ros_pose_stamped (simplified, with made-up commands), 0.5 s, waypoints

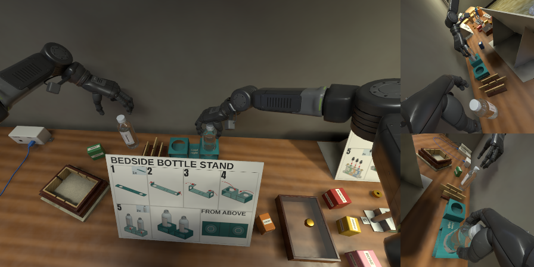R 527 -46 127, 0 0 -100, 38 92 0, 47, tips 15 13 125, 24 74 126, 6 76 125, -10 43 56, -22 42 51. L 569 297 217, 0 0 -100, -10 100 0, 84, tips 15 3 124, 24 -96 126, 6 -96 125, -10 -40 66, -22 -39 60. Base. Camera 72 0 672, 64 -2 -77, -2 -100 0
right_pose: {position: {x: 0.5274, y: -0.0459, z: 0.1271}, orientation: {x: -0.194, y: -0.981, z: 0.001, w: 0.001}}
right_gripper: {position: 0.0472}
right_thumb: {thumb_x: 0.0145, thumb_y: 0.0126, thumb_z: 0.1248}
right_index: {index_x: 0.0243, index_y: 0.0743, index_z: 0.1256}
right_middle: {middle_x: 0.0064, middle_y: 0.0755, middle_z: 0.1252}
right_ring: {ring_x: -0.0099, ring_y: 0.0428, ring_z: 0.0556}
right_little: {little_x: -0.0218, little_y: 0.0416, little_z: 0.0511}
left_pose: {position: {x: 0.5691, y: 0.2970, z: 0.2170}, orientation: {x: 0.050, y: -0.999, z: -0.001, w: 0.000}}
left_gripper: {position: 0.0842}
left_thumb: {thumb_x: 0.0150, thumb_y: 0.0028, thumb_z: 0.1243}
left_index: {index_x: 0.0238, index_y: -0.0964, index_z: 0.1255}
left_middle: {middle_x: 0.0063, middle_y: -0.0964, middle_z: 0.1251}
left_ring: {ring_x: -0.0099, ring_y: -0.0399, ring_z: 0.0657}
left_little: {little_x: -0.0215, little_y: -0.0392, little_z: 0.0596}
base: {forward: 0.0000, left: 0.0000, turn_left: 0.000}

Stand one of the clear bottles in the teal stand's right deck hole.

right_pose: {position: {x: 0.5276, y: -0.0464, z: 0.1431}, orientation: {x: -0.194, y: -0.981, z: 0.001, w: 0.001}}
right_gripper: {position: 0.0506}
right_thumb: {thumb_x: 0.0145, thumb_y: 0.0114, thumb_z: 0.1248}
right_index: {index_x: 0.0243, index_y: 0.0766, index_z: 0.1258}
right_middle: {middle_x: 0.0066, middle_y: 0.0776, middle_z: 0.1256}
right_ring: {ring_x: -0.0100, ring_y: 0.0431, ring_z: 0.0552}
right_little: {little_x: -0.0212, little_y: 0.0408, little_z: 0.0519}
left_pose: {position: {x: 0.5747, y: 0.2939, z: 0.1674}, orientation: {x: 0.049, y: -0.999, z: -0.002, w: 0.000}}
left_gripper: {position: 0.0691}
left_thumb: {thumb_x: 0.0151, thumb_y: -0.0058, thumb_z: 0.1244}
left_index: {index_x: 0.0238, index_y: -0.0896, index_z: 0.1255}
left_middle: {middle_x: 0.0062, middle_y: -0.0879, middle_z: 0.1250}
left_ring: {ring_x: -0.0099, ring_y: -0.0399, ring_z: 0.0659}
left_little: {little_x: -0.0209, little_y: -0.0385, little_z: 0.0588}
base: {forward: -0.0001, left: 0.0000, turn_left: -0.001}
